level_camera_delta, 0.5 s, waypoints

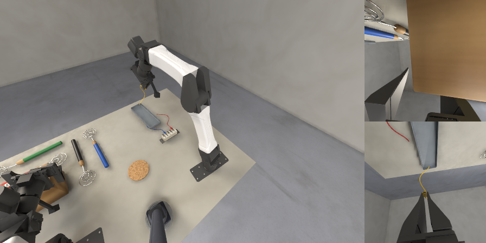R -200 426 605, -43 79 43, -71 -1 -70, 9. L -528 525 196, -42 20 89, -90 -23 -38, 75. Camera 642, 0 76 65, 100 0 0

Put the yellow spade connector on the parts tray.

R458505504501492501491 L500500500
